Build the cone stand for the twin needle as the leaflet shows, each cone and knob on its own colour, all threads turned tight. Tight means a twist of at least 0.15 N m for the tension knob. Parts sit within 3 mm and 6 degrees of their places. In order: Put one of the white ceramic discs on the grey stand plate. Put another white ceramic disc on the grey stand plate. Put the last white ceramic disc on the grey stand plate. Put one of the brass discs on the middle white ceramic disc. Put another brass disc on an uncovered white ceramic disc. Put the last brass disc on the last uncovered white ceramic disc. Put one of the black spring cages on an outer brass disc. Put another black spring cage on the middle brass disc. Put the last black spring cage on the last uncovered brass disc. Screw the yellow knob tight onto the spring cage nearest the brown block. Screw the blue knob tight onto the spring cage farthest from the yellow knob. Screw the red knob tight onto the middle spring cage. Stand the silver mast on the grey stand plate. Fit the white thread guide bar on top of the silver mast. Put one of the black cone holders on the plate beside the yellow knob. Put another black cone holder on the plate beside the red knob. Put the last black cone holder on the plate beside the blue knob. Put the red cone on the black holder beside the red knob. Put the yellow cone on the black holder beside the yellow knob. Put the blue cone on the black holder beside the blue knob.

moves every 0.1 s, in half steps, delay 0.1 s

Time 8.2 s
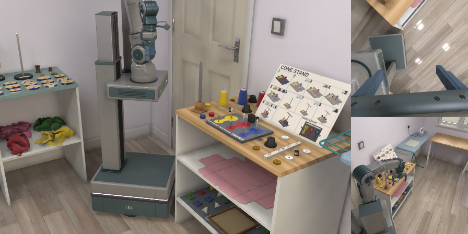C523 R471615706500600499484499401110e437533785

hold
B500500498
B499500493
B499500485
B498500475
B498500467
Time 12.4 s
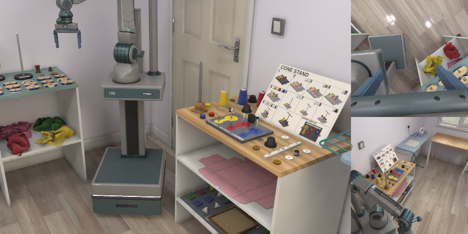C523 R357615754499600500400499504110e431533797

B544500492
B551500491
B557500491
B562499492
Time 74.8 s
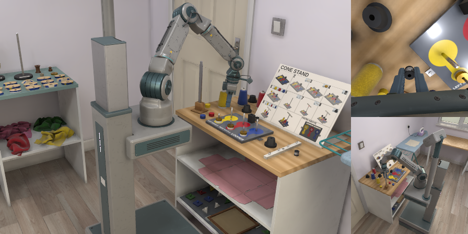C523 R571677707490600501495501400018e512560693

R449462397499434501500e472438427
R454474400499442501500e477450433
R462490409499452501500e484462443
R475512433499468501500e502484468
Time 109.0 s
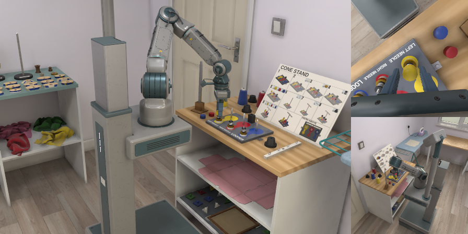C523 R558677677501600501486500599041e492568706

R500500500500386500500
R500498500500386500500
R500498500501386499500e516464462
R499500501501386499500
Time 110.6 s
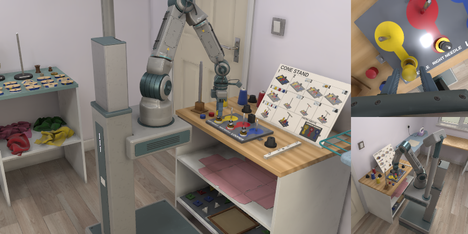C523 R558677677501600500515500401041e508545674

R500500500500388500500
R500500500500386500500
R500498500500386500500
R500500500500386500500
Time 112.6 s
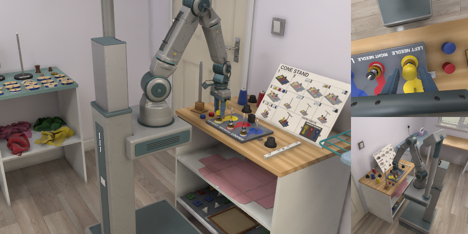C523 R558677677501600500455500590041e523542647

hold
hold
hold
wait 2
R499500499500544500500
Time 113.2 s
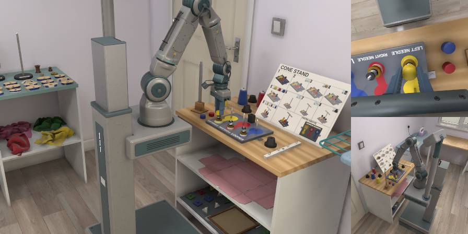C523 R558677677501600500456500590029e523542647

R499500499500586500500
R499500499500612500500
R500500500500614500500
R500500500500614500500
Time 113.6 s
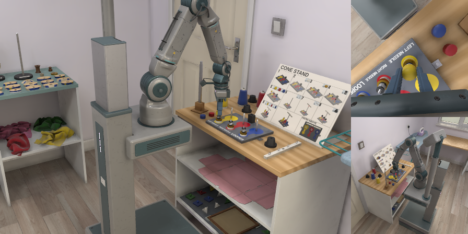C523 R558677677501600500511500599029e522542650

R500500500500614500500
R500500500500614500500
R500500500500614500500e482500531
R500500500500612500500
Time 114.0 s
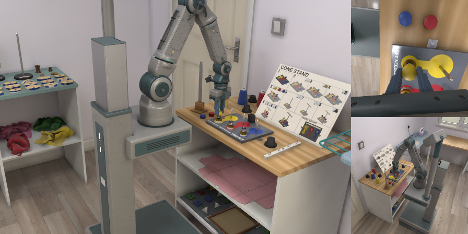C523 R558677677501600500579500562029e519542655

R500500500500614500500
R500500500500614500500
R500500500500614500500
R501500501500612500500
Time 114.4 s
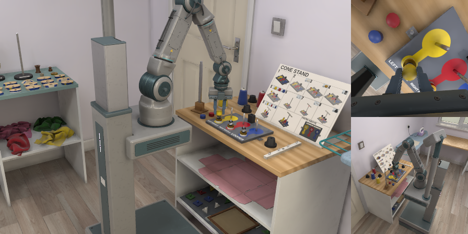C523 R558677677500600500599500488029e516542660

R501500501500612500500
R501500501500614500500e481506535
R501502501500614500500
R501502501500614500500
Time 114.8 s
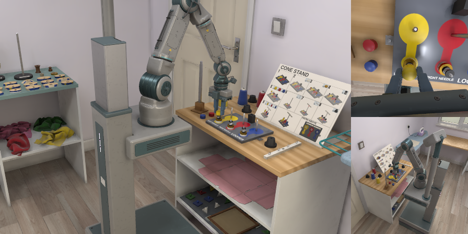C523 R558677677500600500562500421029e513543666

R501502501500614500500
R503502500500614500500
R501502499500612500500
R501502499500612500500
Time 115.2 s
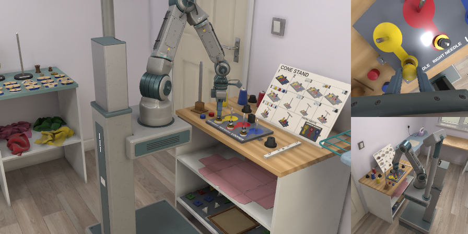C523 R558677677500600501488501401029e509545672

R501502499499614501500e479518545
R501502499499614501500
R501502499499614501500
R501502499499614499500
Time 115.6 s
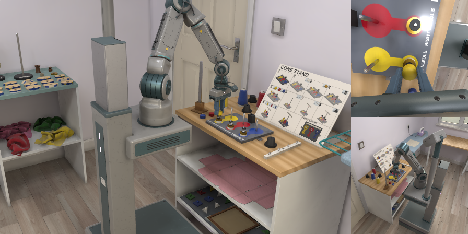C523 R558677677500600501422501438029e505547680

R501502499497614500500
R501502499499614501500e476530550
R500502497500614500500
R500502497500614500500
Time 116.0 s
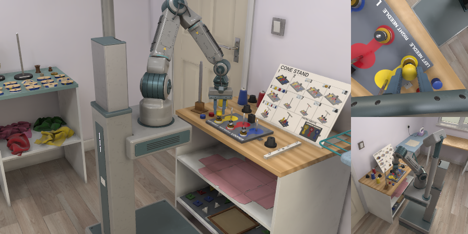C523 R558677677501600501401501512029e501552688

R500502497499614501500
R500502497499614501500
R500502497499612501500e479542550
R500502497499612501500
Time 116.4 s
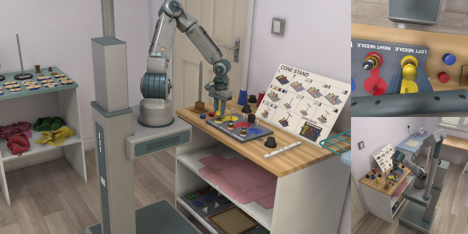C523 R558677677501600501438500579029e496558696

R500502497499614501500
R500502497499614501500
R500502497499606501500
R499502499499570501500
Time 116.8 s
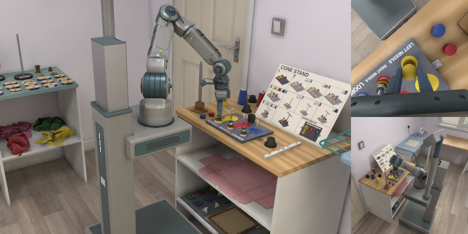C523 R558677677501600501511499599029e493566705

R500502500500530500500
hold
hold
R500502500500500500512
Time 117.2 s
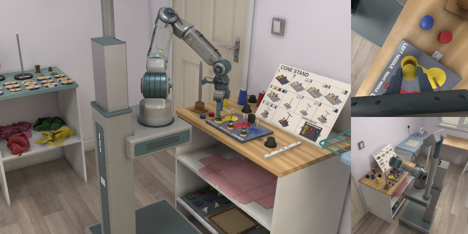C523 R558677677501600501532499595029e491569707

hold
hold
hold
R499500499500492500500
R499500499500456500500e503490492
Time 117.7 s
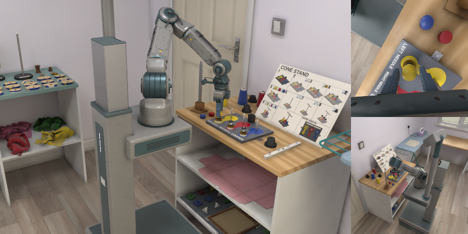C523 R558677677501600501532499595041e492569707

R500500500500414500500
R500500500500390500500
R500500500500384500500
R500500500500384500500
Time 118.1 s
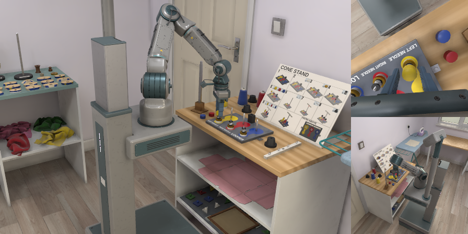C523 R558677677500600500475500597041e493565704

R500498500501384499500e518464461
R501498499501386499500
R499500499500386500500
R500500500500384500500
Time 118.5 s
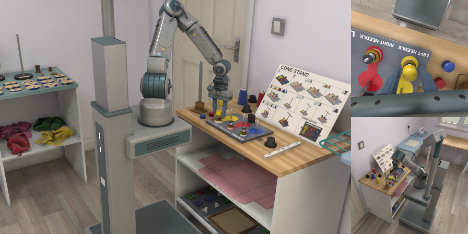C523 R558677677501600501414500550041e497557696

R500500500500384500500
R500498500501384499500
R500500500500386500500
R500498500500386500500
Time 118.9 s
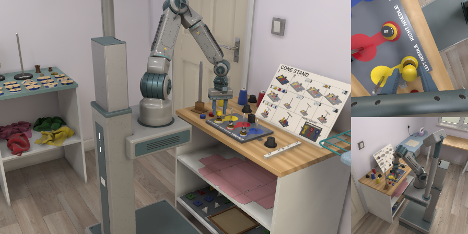C523 R558677677501600501404501473041e502551686

R500500500500384500500e518484464
R500500500500384500500
R500500500500386500500
R500498500500386500500
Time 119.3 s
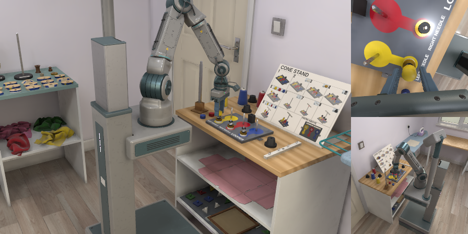C523 R558677677501600500452500412041e506547678

R500498500500386500500
R500500500500384500500
R500500500500384500500
R500500500500386500500
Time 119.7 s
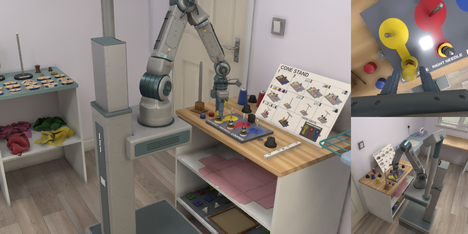C523 R558677677501600500529500404041e510544671

R500500500500386500500
R500500500500386500500e516496476
R501500499500384500500
R500500500500384500500
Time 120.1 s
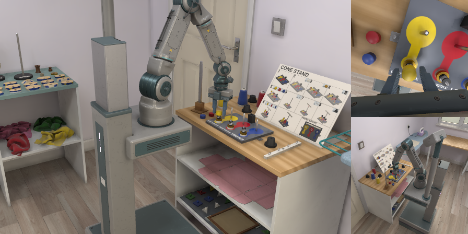C523 R558677677501600500589499454041e514543664

R500500500500386500500
R500498500500386500500
R500498500500386500500
R500500500500386500500
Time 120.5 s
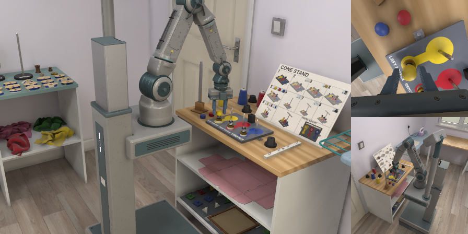C523 R558677677501600500595499531041e517542659

R500500500500386500500
R500500500500384500500
R500500500500384500500e512500478
R500500500500386500500
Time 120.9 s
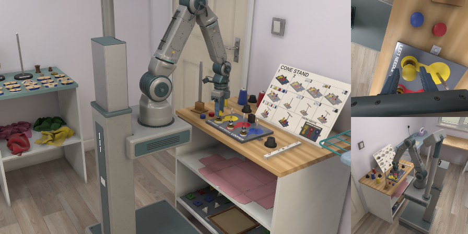C523 R558677677501600500544500590041e520542653

R500500500500386500500
R500500497500386500500
R500500497500392500500e524504461
R500500500500430500500
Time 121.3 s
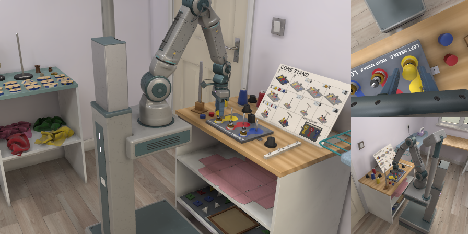C523 R558677677501600500467500595041e523542648

R500500500500470500500
hold
R500500500500500500460
hold
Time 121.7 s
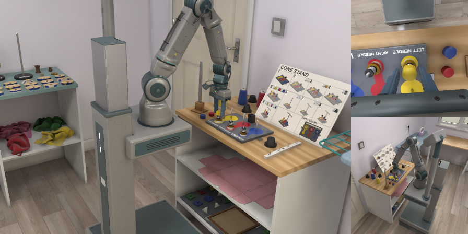C523 R558677677501600500447500585040e525543645

hold
hold
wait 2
R500500500500544500500
R500500500500590500500
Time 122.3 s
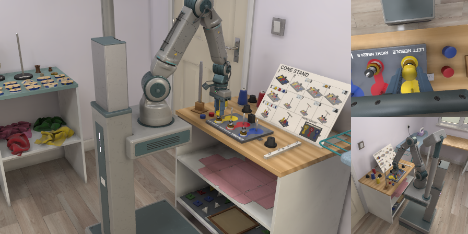C523 R558677677501600500448500586029e525543645

R500500500500616500500
R500500500500616500500
R500500500500614500500
R500500500500614500500
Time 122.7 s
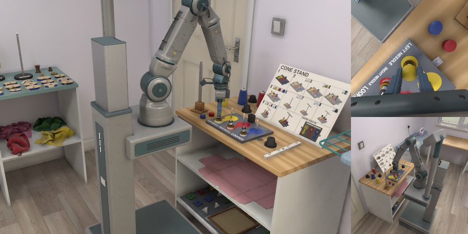C523 R558677677501600500522500597029e523542649

R500500500500614500500
R500500500500616500500
R500500500500616500500
R500500500500616500500
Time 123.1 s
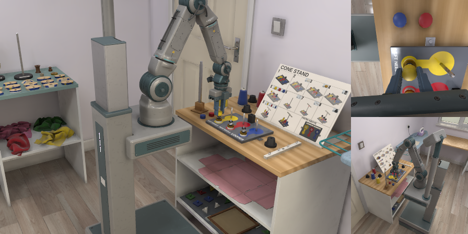C523 R558677677500600500585500552029e520542654

R500500500500614500500
R500500500500614500500
R500500500500614500500e479504533
R500500500500614500500
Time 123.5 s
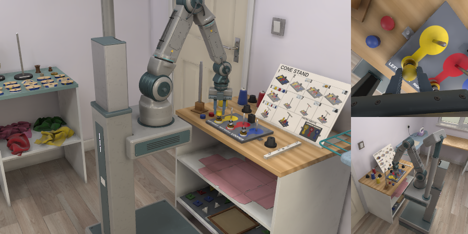C523 R558677677500600500597500476029e517542659

R500500500500614500500
R500500500500616500500
R500500500500616500500
R500500500500614500500
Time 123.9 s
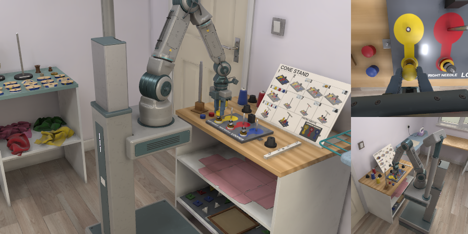C523 R558677677501600500550500414029e513543665

R500500500499614501500
R500500500499616501500
R500502500500616500500
R500502500500614500500e479512542
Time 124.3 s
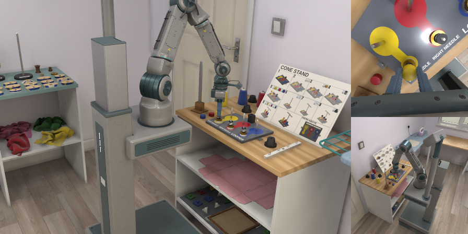C523 R558677677500600500473501404029e510545671

R500502500500614500500
R500502500500614500500
R500502500499616501500
R500502500499616501500
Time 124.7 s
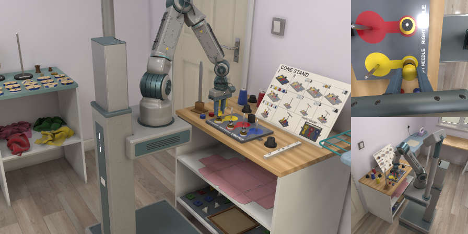C523 R558677677501600501413501451029e506547679

R500502500499614501500
R501502499500614500500
R501502499500614500500e475530549
R501502499499616501500
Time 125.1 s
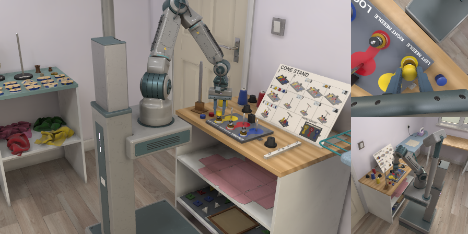C523 R558677677501600501404501528029e502551687

R501502499499616501500
R501502499499616501500
R501502499500614500500
R501502499500614500500
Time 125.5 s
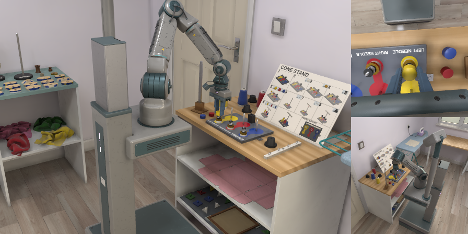C523 R558677677501600501453500588029e497558696

R501502499499614501500
R501502499499608501500e482542542
R501502499500572500500
hold
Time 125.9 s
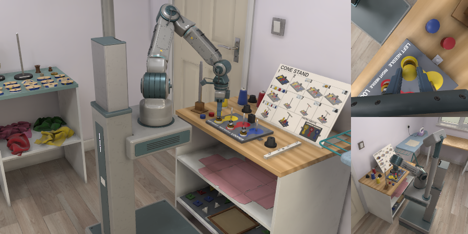C523 R558677677501600501526499597029e493565704

hold
hold
R500500500500500500500
hold
hold
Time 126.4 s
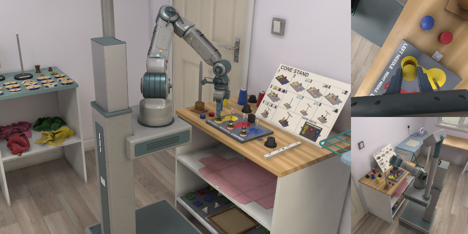C523 R558677677501600501532499595029e492567705

hold
R500500500500498500512
hold
hold
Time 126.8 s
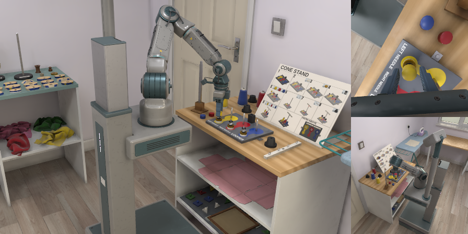C523 R558677677501600501532499595041e492567705

hold
R501500499500484500500
R501502499500442500500
R501502499500404500500
R499500499500388500500
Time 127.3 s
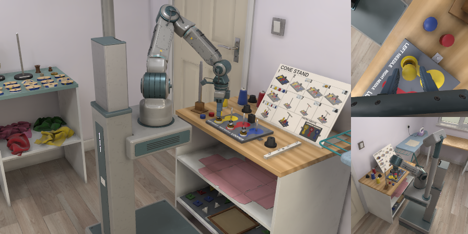C523 R558677677501600501517499599041e493565704

R499500499500384500500e515466464
R500500500500384500500
R500500500500384500500
R500498500501384499500
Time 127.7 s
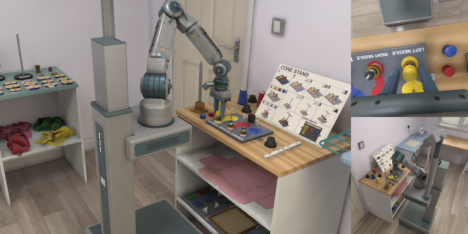C523 R558678677500600500442500581041e497558696

R499498499501384499500
R500500500500384500500
R500500500500384500500
R500500503500384500500
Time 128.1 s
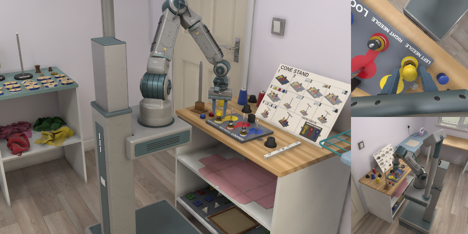C523 R558677677501600500401501515041e502551687

R500498500500386500500e521480464
R500500500500386500500
R500500500500384500500
R500500500500384500500
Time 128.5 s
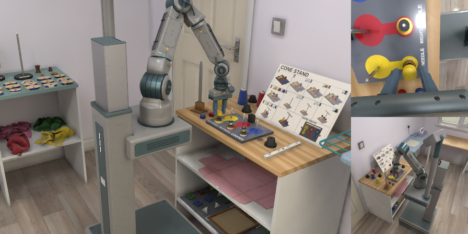C523 R558677677501600500420501440041e506547679

R500498500500384500500
R500500500500386500500
R500500500500386500500
R499500499500384500500e515494472
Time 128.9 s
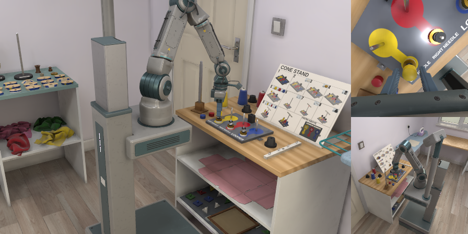C523 R558677677501600500488500401041e510544671

R500498500500384500500
R500500500500384500500
R501500499500386500500
R500500500500386500500
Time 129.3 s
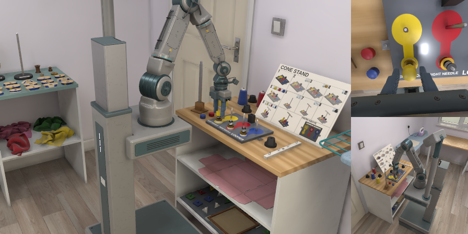C523 R558677677501600500563499422041e513543665

R500498500500384500500
R500500500500384500500
R501500499500384500500
R500500500500386500500
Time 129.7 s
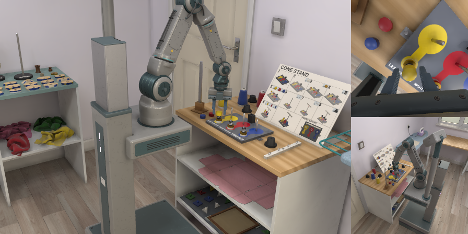C523 R558677677501600500600499491041e517542659

R500500500500386500500
R500500500500386500500e512500480
R500500500500384500500
R500500500500384500500
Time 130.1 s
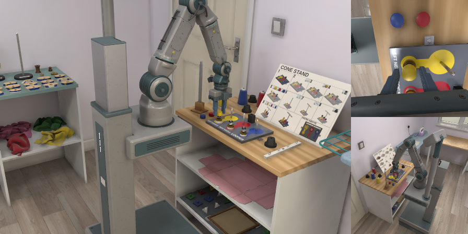C523 R558677677501600500576499564041e520542654

R501500499500384500500
R501500499500386500500
R499500501500386500500
R499500501500384500500
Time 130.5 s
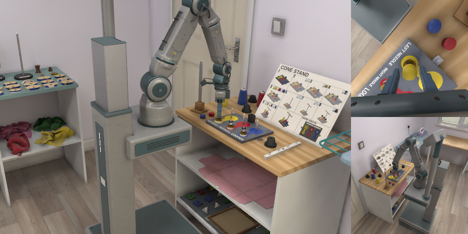C523 R558677677501600500507500600041e523543648

R500500500500400500500e518506466
R501500499500442500500
hold
hold
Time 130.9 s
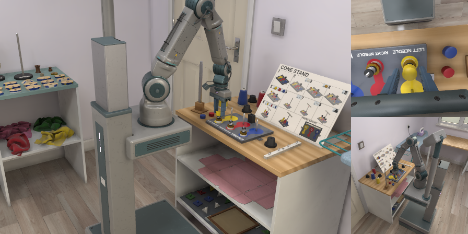C523 R558677677501600500445500584041e526544643

R500500500500502500460
hold
hold
hold
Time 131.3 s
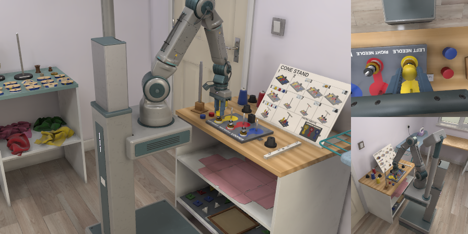C523 R558677677501600500444500583029e526544643

hold
hold
R499500499500544500500
R499500499500590500500
R499500499500616500500
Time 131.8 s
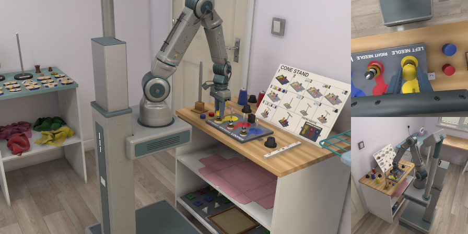C523 R558677677501600500460500592029e526543643

R500500500500618500500
R500500500500618500500
R500500500500616500500
R500500500500616500500
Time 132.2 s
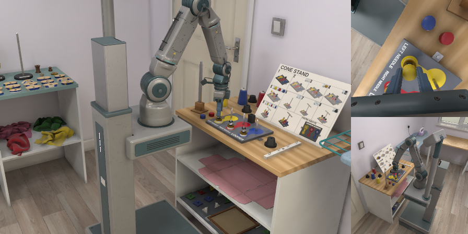C523 R558678677501600500540500592029e523543649

R500500500500616500500
R500500500500616500500
R500500500500616500500
R500500500500618500500
